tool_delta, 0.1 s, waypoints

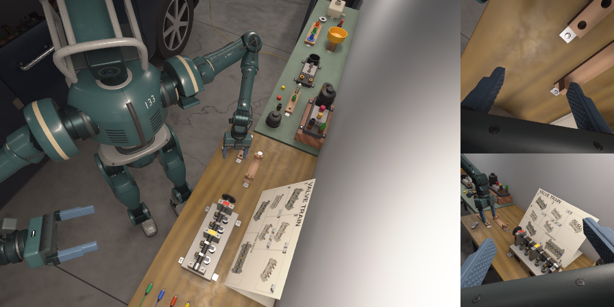R -278 652 185, 91 17 37, 41 -38 -83, 110. L 109 980 610, -3 97 -22, 100 5 7, 79. Base. Camera 1903, 8 84 53, 100 -9 0

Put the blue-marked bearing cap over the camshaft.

R500500500 L582496514493506482500 B500500500
